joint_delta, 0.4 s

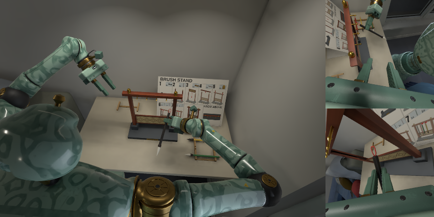R joints 73 83 -74 122 -84 30 15, 504 -258 211, 54 65 -53, 24 -73 -64, 11. L joints 107 20 -69 72 159 -111 -18, 518 4 391, -27 -59 -76, -91 42 -1, 36. Torso joints 256. Base. Camera -23 -257 893, 67 3 -74, 6 -100 2

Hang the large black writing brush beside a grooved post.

R456469484544324336582489 B500500500
